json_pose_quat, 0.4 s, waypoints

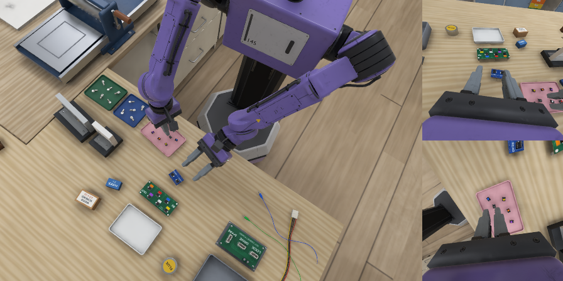R 507 -170 49, 9 18 -98, 90 -43 1, 13. L 601 -34 76, 76 -37 -53, -43 -90 0, 45. Camera 802 54 889, -36 -9 -93, -45 89 9
{"right": {"position": [0.507, -0.170, 0.049], "rotation": [0.051, -0.841, -0.532, -0.088], "gripper": 0.013}, "left": {"position": [0.601, -0.034, 0.076], "rotation": [0.108, 0.853, -0.194, 0.473], "gripper": 0.045}}

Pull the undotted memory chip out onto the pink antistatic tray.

{"right": {"position": [0.486, -0.173, 0.099], "gripper": 0.050}, "left": {"rotation": [0.108, 0.853, -0.194, 0.472]}}
